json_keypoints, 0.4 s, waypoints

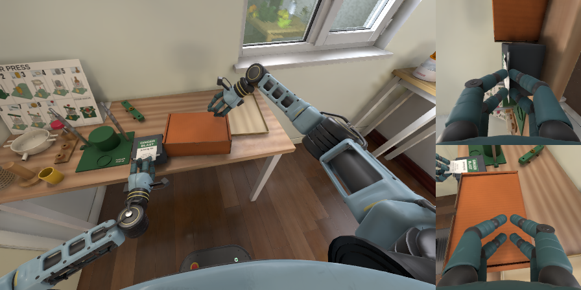R 647 -68 147, 15 70 -70, 98 -17 4, 4, tips 19 -10 131, 19 10 131, -19 10 131, -19 -11 132. L 469 214 78, 98 7 -18, -18 -2 -98, 0, tips 19 7 132, 19 -8 132, -19 -7 132, -19 8 131. Base. Camera 128 -11 566, 61 -9 -78, -15 -99 0
{"right": {"points": [629.1, -152.0, 231.3, 635.7, -66.1, 147.0, 659.1, -70.3, 148.0], "thumb": [18.7, -9.6, 130.8], "index": [18.6, 10.3, 130.8], "middle": [-18.6, 9.6, 131.0], "ring": [-18.6, -10.7, 131.5]}, "left": {"points": [351.6, 206.2, 98.9, 467.7, 214.0, 67.9, 471.2, 214.3, 87.6], "thumb": [18.7, 7.0, 131.6], "index": [18.6, -8.2, 131.7], "middle": [-18.6, -6.9, 132.1], "ring": [-18.6, 8.1, 131.4]}, "base": [0.0, 0.0, 0.000]}

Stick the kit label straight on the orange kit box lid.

{"right": {"points": [629.3, -152.0, 231.1, 635.8, -66.0, 146.8, 659.5, -70.2, 147.8], "thumb": [18.7, -10.3, 131.0], "index": [18.6, 10.5, 130.6], "middle": [-18.6, 9.7, 131.0], "ring": [-18.6, -10.3, 131.4]}, "left": {"points": [350.8, 206.7, 114.5, 466.9, 214.6, 83.5, 470.4, 214.9, 103.2], "thumb": [18.7, -2.5, 126.7], "index": [18.6, 5.8, 123.8], "middle": [-18.6, 8.9, 123.2], "ring": [-18.6, -4.2, 124.7]}, "base": [0.1, -0.1, 0.000]}
